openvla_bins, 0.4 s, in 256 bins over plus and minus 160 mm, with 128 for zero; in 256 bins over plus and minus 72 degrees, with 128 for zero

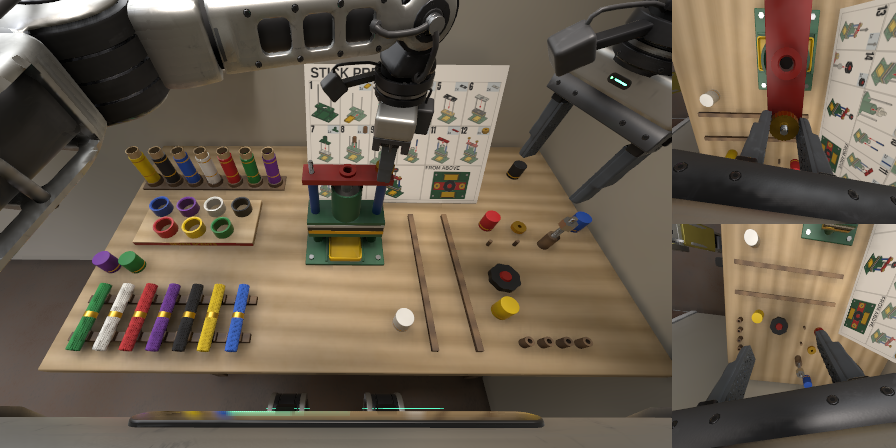R 261 -66 322, 0 57 82, -34 -77 54, 70. L 80 -93 441, 0 57 82, 21 -80 56, 29. Base. Head 0 55. Camera 536, 0 -57 -82

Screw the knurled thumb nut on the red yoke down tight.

128 128 128 128 128 128 162 128 128 128 128 178 198 41 128 128 128 128 128
